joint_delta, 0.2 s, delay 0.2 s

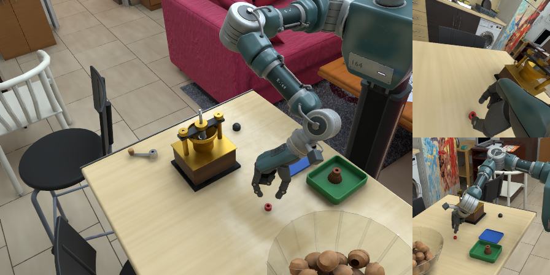R joints 102 9 -114 99 65 -89 148, 550 50 62, 18 14 -97, 64 -77 1, 17, tips 15 24 124, 15 69 125, 6 44 74, -10 40 66, -21 39 59. Torso joints 679. Camera 1013 424 796, -45 -59 -67, -76 65 -7

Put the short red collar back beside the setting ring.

R467499502492468499501501t500500500i499500500m500500500r500500500l500500500
